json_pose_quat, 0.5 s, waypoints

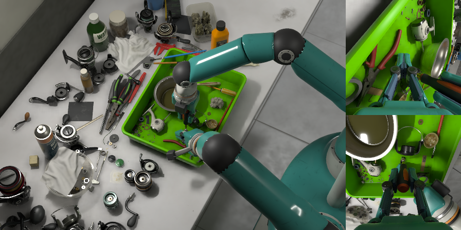R 568 -42 102, 0 0 -100, -100 -9 0, 20. L 572 -12 23, 68 -32 -66, 50 -46 73, 0. Camera 132 734 1658, 26 -42 -87, -87 -49 -3
{"right": {"position": [0.568, -0.042, 0.102], "rotation": [0.000, 0.739, -0.673, 0.000], "gripper": 0.020}, "left": {"position": [0.572, -0.012, 0.023], "rotation": [0.322, 0.815, 0.408, 0.257], "gripper": 0.000}}

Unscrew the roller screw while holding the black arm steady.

{"right": {"position": [0.565, -0.040, 0.102], "rotation": [0.000, 0.285, -0.959, 0.001], "gripper": 0.000}, "left": {"position": [0.571, -0.012, 0.018], "rotation": [0.317, 0.817, 0.408, 0.254]}}
